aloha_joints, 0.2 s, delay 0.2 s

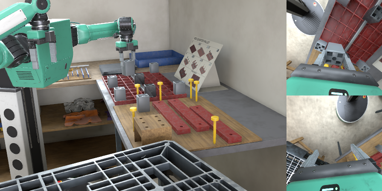R joints 126 85 -88 132 -60 114 -125, 327 -386 337, 0 0 -100, 0 100 0, 110. L joints 89 59 -78 131 97 -99 31, 423 239 202, 0 0 -100, 66 75 0, 56. Torso joints 640. Base. Camera 1043 -1464 576, -29 91 -29, 96 29 -4
[1.560, 1.027, -1.359, 2.291, 1.700, -1.726, 0.547, 0.51, 2.200, 1.476, -1.540, 2.312, -1.051, 1.996, -2.189, 1.00, 0.640, 0.000, 0.000, 0.000]

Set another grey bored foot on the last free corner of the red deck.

[1.505, 1.344, -1.320, 2.361, 1.702, -1.712, 0.232, 0.41, 2.200, 1.476, -1.541, 2.312, -1.052, 1.996, -2.190, 1.00, 0.640, 0.000, 0.000, 0.000]
